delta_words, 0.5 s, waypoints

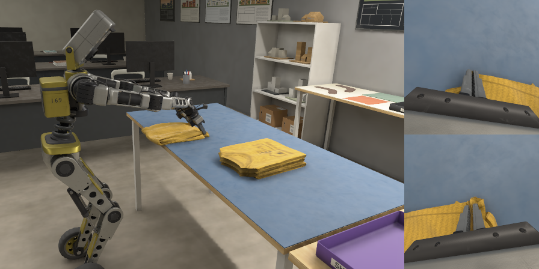R 24 616 1857, 48 84 26, 48 0 -88, 8. L -55 626 2045, 49 83 26, 47 0 -88, 3. Base. Camera 646, 1 32 95, 100 -3 0

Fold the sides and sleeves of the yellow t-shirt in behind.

R right 5 up 15 near 10 close 1 L left 3 up 17 away 5 tipaway 0 close 3 B500500500
